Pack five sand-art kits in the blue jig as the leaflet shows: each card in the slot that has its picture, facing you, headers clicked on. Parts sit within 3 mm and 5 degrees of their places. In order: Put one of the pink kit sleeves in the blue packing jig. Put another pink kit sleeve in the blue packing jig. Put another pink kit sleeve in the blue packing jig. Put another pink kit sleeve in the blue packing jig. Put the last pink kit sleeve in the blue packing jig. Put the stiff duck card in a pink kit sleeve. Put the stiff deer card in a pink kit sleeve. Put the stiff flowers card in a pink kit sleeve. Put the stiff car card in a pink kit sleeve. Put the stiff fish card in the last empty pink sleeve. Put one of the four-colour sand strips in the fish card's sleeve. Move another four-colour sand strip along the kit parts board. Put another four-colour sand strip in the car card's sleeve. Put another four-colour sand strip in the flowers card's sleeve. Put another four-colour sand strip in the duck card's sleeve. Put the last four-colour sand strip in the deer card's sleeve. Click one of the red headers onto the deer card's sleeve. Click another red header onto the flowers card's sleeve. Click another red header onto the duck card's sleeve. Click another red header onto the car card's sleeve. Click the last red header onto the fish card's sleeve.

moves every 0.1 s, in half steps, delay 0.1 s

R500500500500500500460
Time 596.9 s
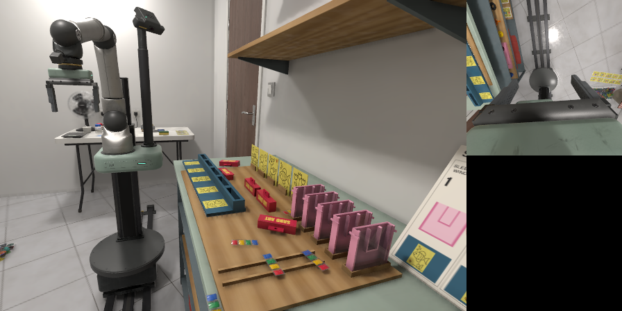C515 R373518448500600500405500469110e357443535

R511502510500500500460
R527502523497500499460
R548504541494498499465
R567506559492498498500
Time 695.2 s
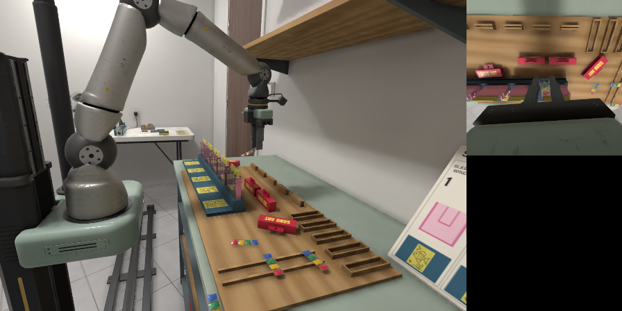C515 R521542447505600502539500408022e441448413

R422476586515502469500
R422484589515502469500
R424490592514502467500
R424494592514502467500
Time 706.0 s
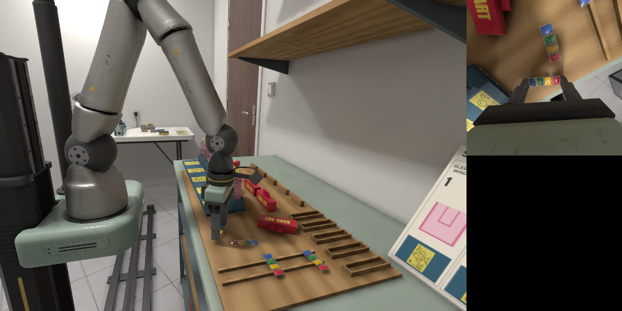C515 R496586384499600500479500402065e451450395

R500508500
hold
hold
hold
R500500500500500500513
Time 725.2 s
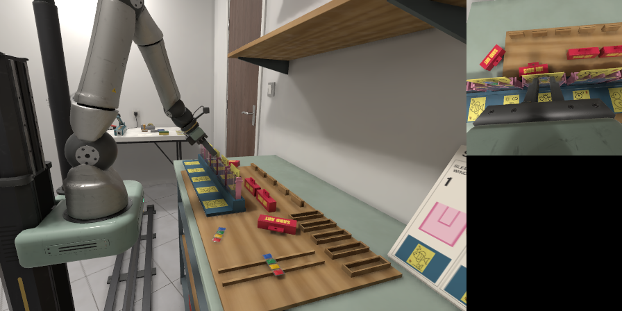C515 R484559481561577520532499405027e433445412

hold
R493494497501500502500
R482482490499500503500
R479476478495502510500
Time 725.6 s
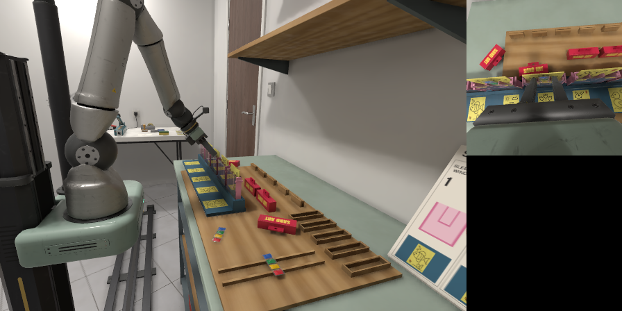C515 R484558481561577520532499405031e432445412

R487484465491502523500
R497490462489500531503
R501494461489500535500
R502498458488500536500
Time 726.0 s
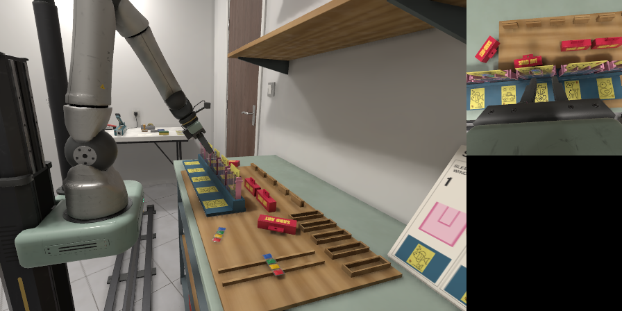C515 R481554473546587514532499405034e420442406

R510498439486500538500
R519498412486500540500
R529498393491500530500
R537498388
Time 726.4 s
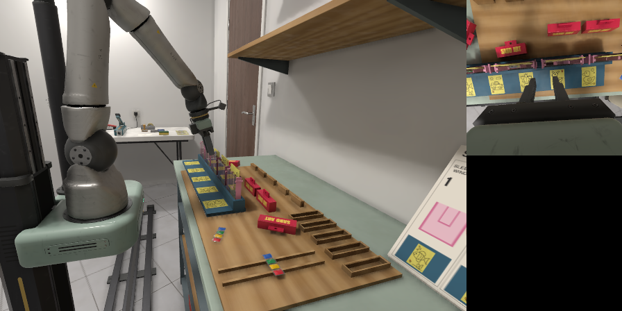C515 R484554457520598505532499405034e419442404

R540498384501498497500
R542498385505498485500
R547498384508500478500
R548498386507500474500
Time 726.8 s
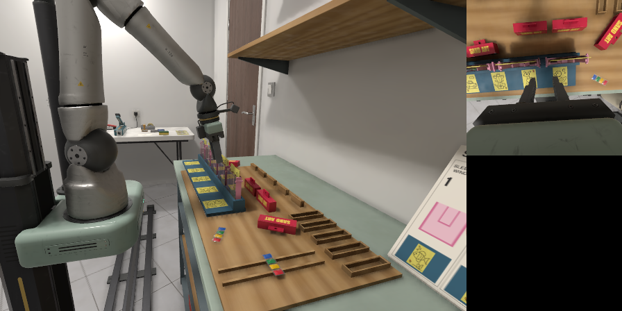C515 R492553435522597507532500405034e412442403

R547498389508500471500
R545496393508500471500
R541498402507500474500
R536498412505500478500
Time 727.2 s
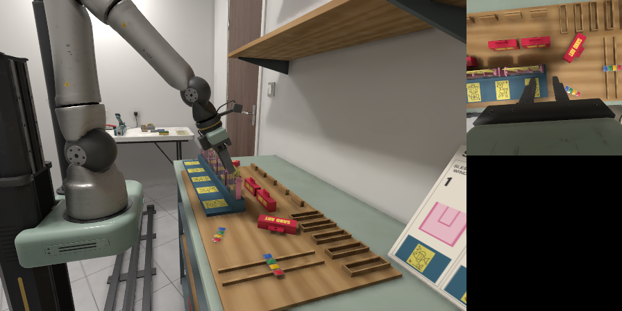C515 R502552410542590514532500405034e409442399

R532498417506498480500
R533498419506498480500
R532498427504500481500
R525496443505500485500
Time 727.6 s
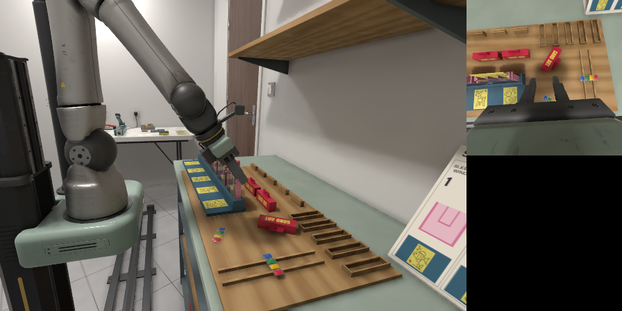C515 R511552389557580519532500405034e416442394

R516496466502500489500
R507498486
hold
hold
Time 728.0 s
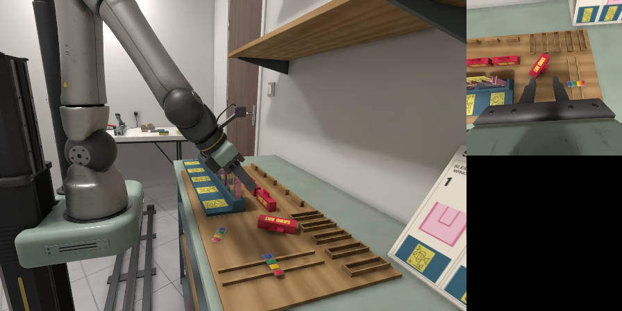C515 R514551382562576520532499405034e419442394

hold
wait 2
R499502503
hold
hold
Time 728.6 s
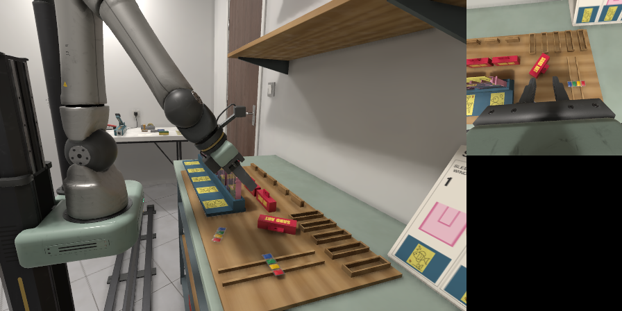C515 R514552383562576520532499405034e419442394

hold
B499502500
B499508500
B500517500
B500526500
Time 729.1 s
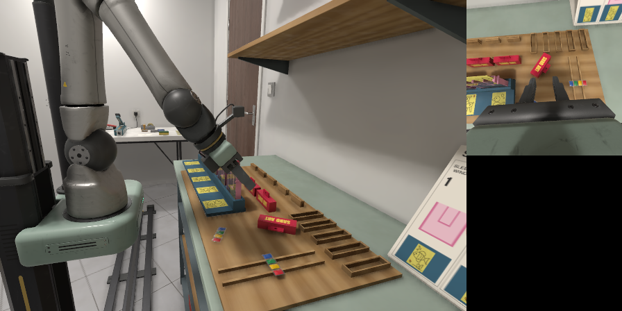C515 R513552385562576520532499405034e418442395

B499534500
B499541500
B499548500
B498553500
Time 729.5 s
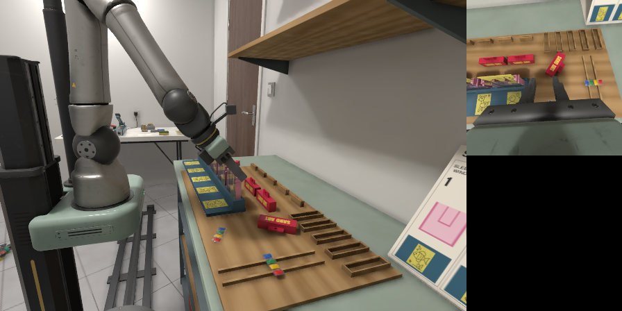C515 R508552400562576520532499405034e414442409

B499558500
B499563500
B498566500
B498567500
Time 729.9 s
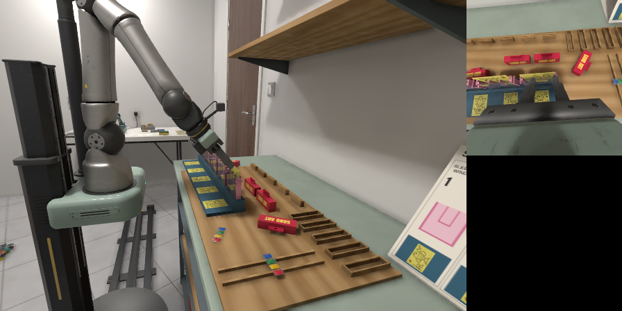C515 R498552429562576520532499405034e404442441

B498568500
B499568500
B499566500
B498563500
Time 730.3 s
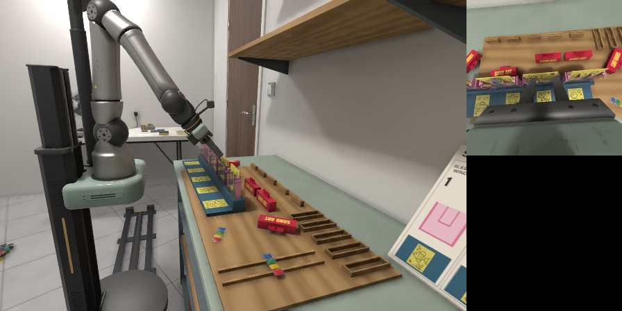C515 R491552455562576520532499405034e397442463

B498559500
B499555500
B499549500
B499542500
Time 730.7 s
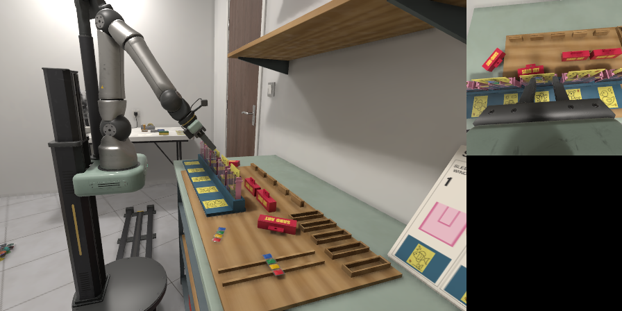C515 R482552482562576520532499405034e387442493

B499535500
B499527500
B500519500
B500510500
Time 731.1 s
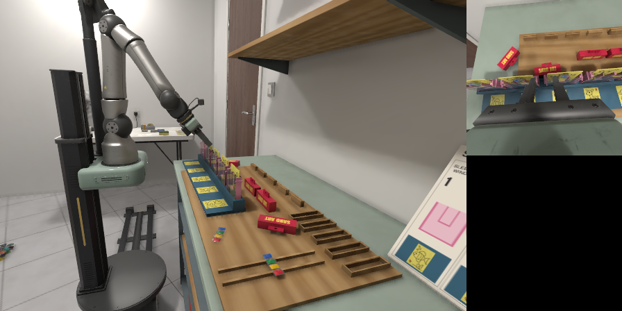C515 R478552494562576520532499405034e383442505

hold
hold
hold
hold
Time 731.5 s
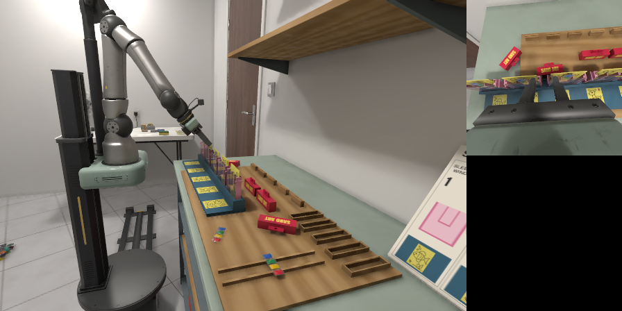C515 R478552494562576520532499405034e383442506

R504500481499494506500
R510502456496486512500
R514504426490480518500
R517504408487474525500
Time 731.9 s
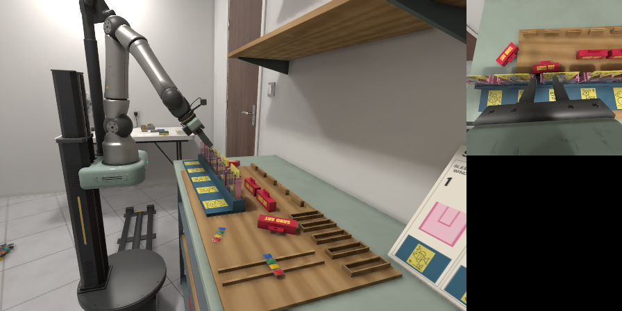C515 R479552488555580522539499408034e387442505

R518506391485470529500
R520506383481468529500
R520504380479466526500
R521504382477466524500
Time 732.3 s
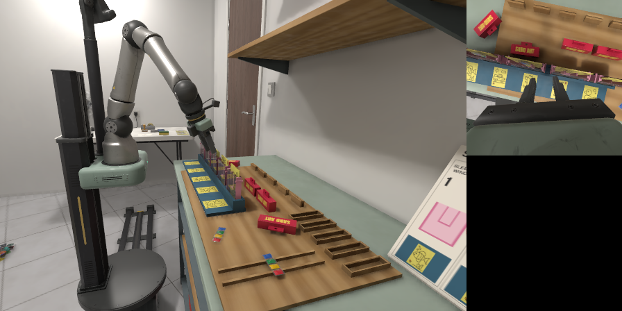C515 R483553463532592522560498420034e406447501

R522504379476468525500
R522504379475468523500
R524506378473468520500e577554467
R524510378470468517500e571556466
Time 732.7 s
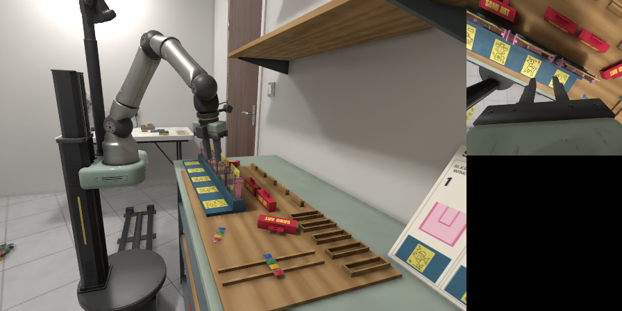C515 R488553436510599509579498438034e425457494

R525518379469468515500e562558463
R525528379471468514500e555560460
R526542386472470511500e551564458
R525556396472472508500e544564462
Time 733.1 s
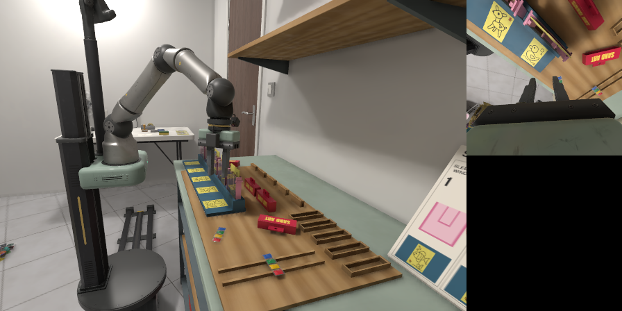C515 R493558409497599488592498460034e440470485

R522566412474476505500
R519568433481482503500
R511558462488490500500
R506544484494496499500
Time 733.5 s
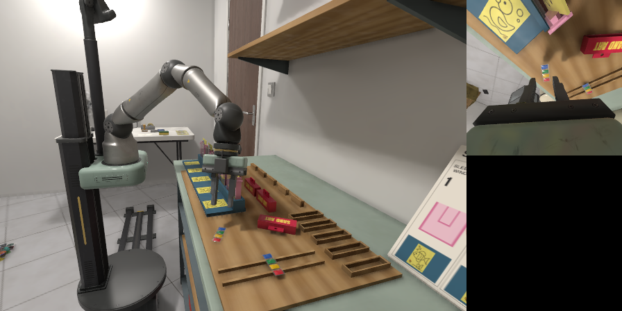C515 R497573391495596472597498476034e448484477

R502522496
hold
R501500502
hold
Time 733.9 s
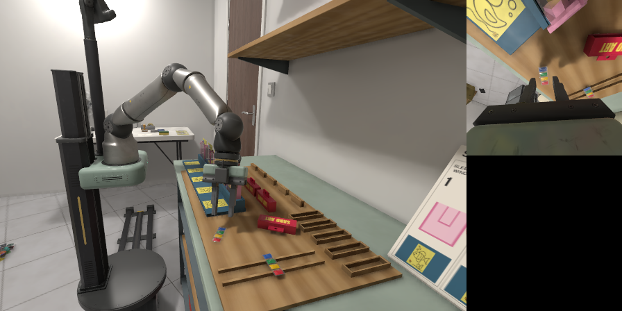C515 R497577390496596471597497476034e450487475

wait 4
R501500497
hold
R500500500
hold
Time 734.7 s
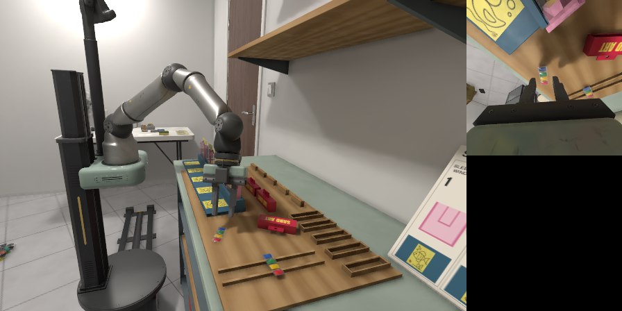C515 R497577390496596471597497476034e450487475

R499506503498498501500
R498520504493496504500
R498530504493494504500
R499532503495496503500
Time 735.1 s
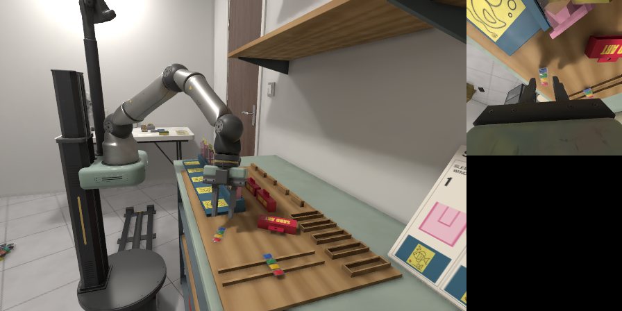C515 R497580391495595468598498479034e451488477

R500530500
R501526502
R500518500
hold
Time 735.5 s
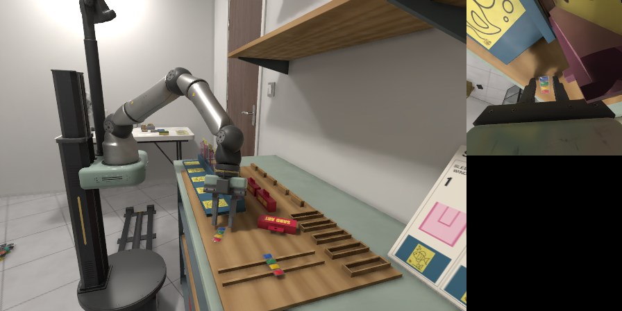C515 R497585391494594467598499480034e453490477

hold
R500500500500500500478
hold
hold
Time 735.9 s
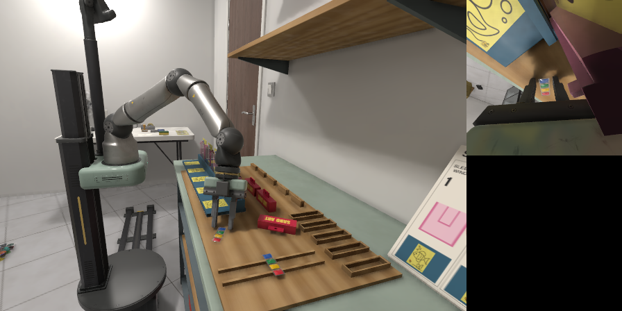C515 R497586391494594466598499480029e453491476

hold
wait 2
R498478501503500501500
R499456506507504500500
R498446523523516495500e480476487
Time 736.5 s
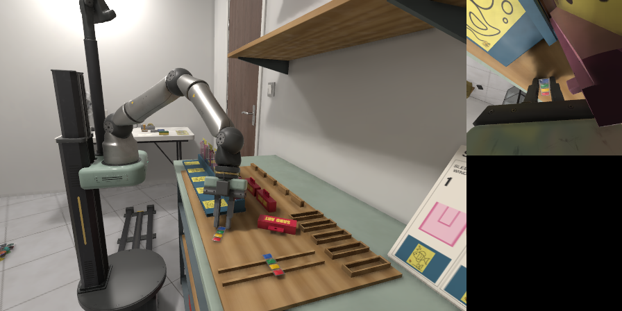C515 R497585391494594467598499480022e453490476

R497448540540528488500e472476471
R498444549552534481500e460474457
R500446555556538476500
R502446556557540470500
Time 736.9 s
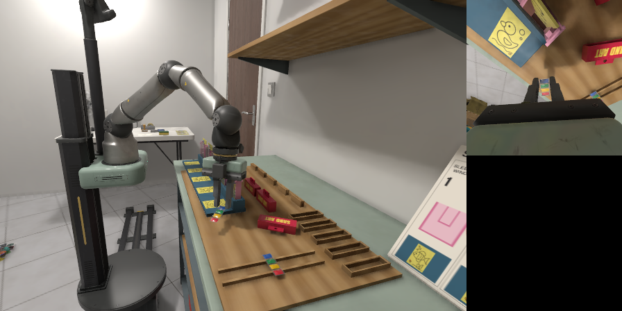C515 R496573399499600493592499462022e446484471

R502446556555540467500
R503444553553540464500
R506442551549540459500
R509440547545540455500
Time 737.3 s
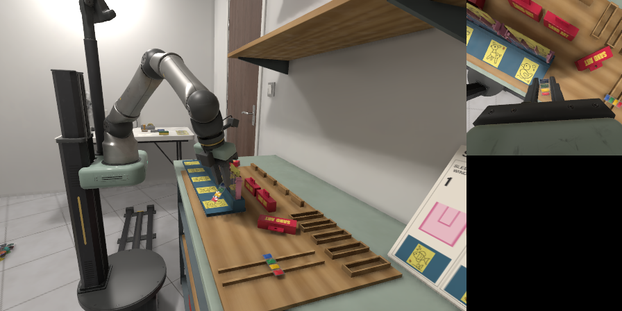C515 R497561411527592529576499435022e434476464

R508440545541540452500
R508440542537538450500e439454508
R508444538533538448500e447460513
R510456534526534455500
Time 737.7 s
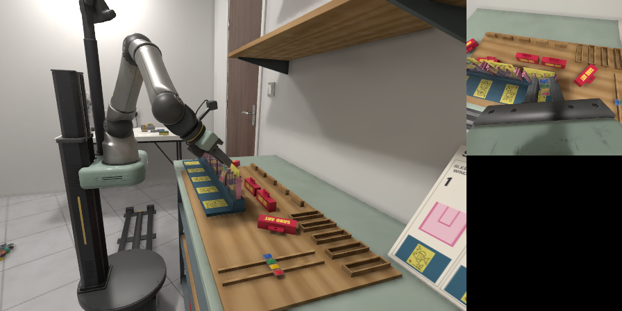C515 R499547421566564540553498415022e420465464

R511472528518526462500
R515496519511516476500
R516514511505508490500
R510512505
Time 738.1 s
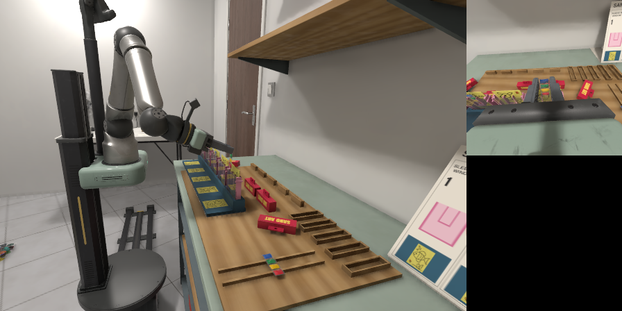C515 R502542427588536531534499406022e414461466

hold
R500500500500500500500
hold
hold
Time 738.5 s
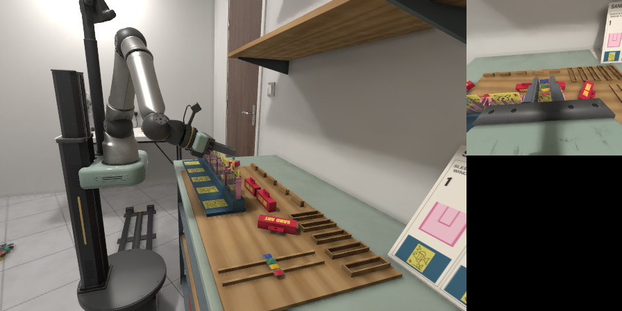C515 R503543427589535531533499406022e415462465

R500502500501502497500
R502508499
R503512498
R502516499
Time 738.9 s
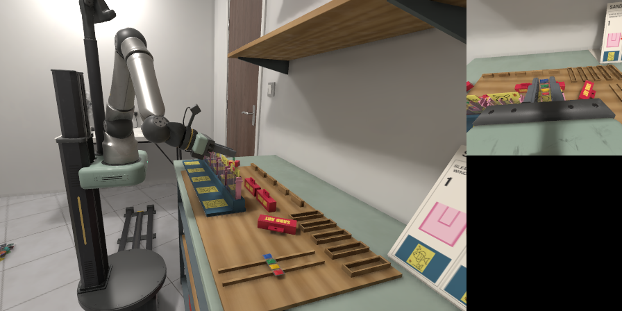C515 R503544427589534530532499405022e415462465

R500522500
R500530500
R500536500
R500540500
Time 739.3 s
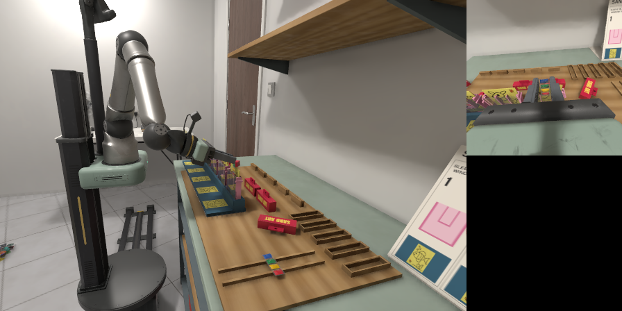C515 R503549427589534530532499405022e417464463

R500536500
R500530500
R500518500
hold
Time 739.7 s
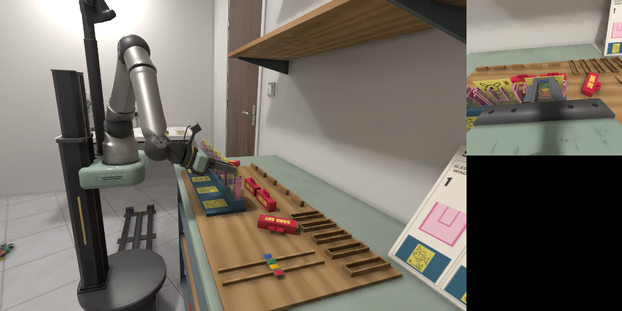C515 R503557427589534530532499405022e419468459

hold
R500500500500500500510
hold
hold
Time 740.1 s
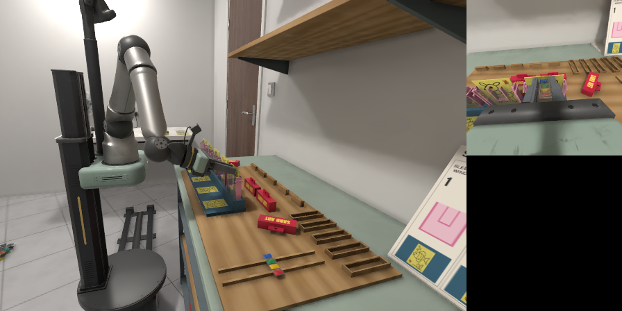C515 R503557427589533530532499405032e420469459

hold
R497500499
R484496494499500503500
R471492485499496506500
R478496476494488513500
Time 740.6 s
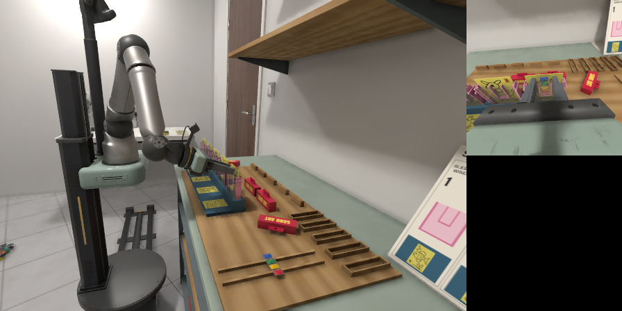C515 R500556426588535531533500406032e418468459

R493504467488478526500
R505514456482466538500
R514520448474458545500
R519524440467456548500
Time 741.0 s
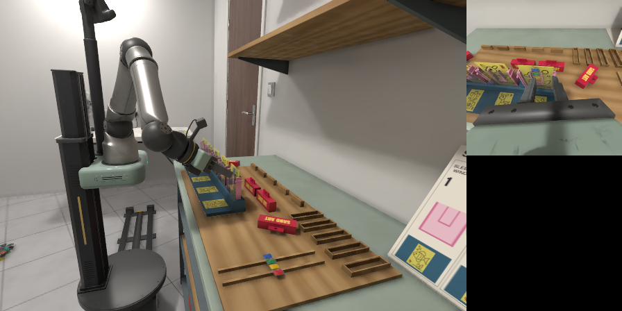C515 R500558418571557542552499414032e422471458

R520522439461454547500
R521522437458454542500
R522522434454454539500
R522520431451454534500
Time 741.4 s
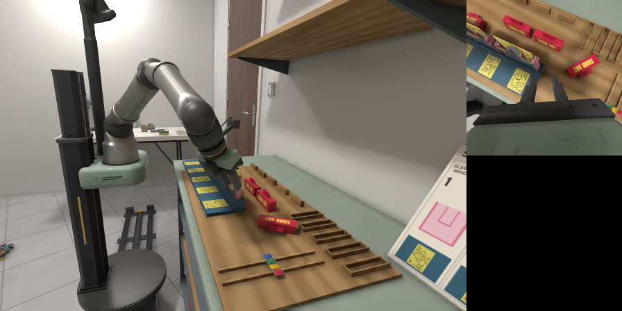C515 R505563402526590535581499442032e439491454

R527518431447452529500
R527516428444452524500
R531514426444452520500
R532512425442454514500
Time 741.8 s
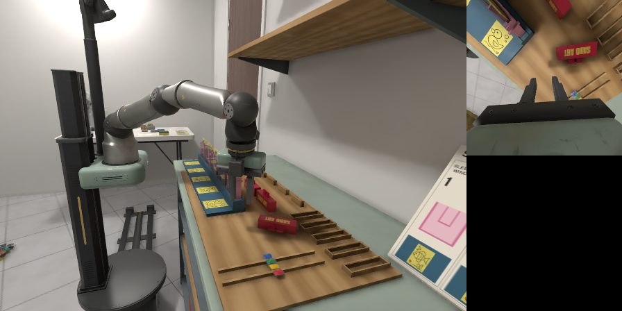C515 R510566388502600504596499470032e446506452

R534512423441452507500
R539508425440452503500
R539510425440454499500e528474558
R538516433445456492500e525474553
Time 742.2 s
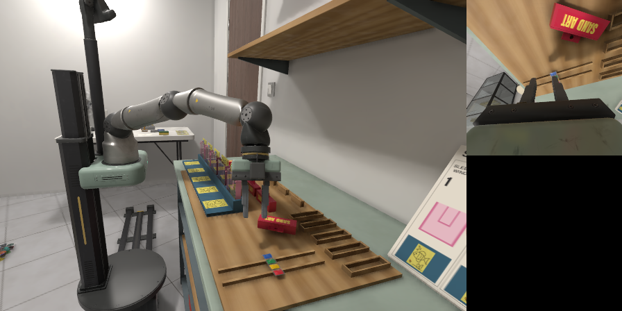C515 R518568371503592460600500506032e452511457

R531516444454462492500
R520524461469476492500
R511534481482486495500
R503524493
